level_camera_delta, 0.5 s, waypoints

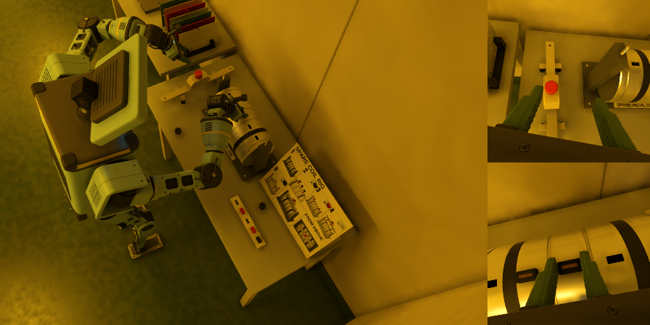R 148 1589 1015, 56 77 31, 49 -1 -87, 29. L -118 1497 1243, 61 77 21, 32 0 -95, 65. Base. Camera 1826, 8 90 43, 100 -9 0

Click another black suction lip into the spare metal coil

R501522500500500500471 L500500500 B500500500
